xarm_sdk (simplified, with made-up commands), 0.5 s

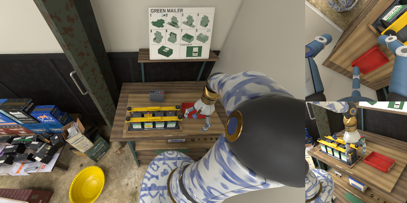R 342 -112 1038, -1 -1 -100, 98 20 -1, 103, tips 0 -63 147, 50 29 147, -50 29 147. Base. Camera 19 148 1549, 67 -2 -74, -4 -100 0
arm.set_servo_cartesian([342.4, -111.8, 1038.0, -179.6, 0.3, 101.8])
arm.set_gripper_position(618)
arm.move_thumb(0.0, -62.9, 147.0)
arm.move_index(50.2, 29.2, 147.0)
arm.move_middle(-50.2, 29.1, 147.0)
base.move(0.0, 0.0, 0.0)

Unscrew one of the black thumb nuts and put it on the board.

arm.set_servo_cartesian([358.5, -88.7, 1034.3, -179.6, 0.7, 37.1])
arm.set_gripper_position(398)
arm.move_thumb(0.0, -47.6, 147.0)
arm.move_index(31.4, 18.0, 147.0)
arm.move_middle(-31.5, 18.2, 147.0)
base.move(-0.1, 0.1, 0.0)
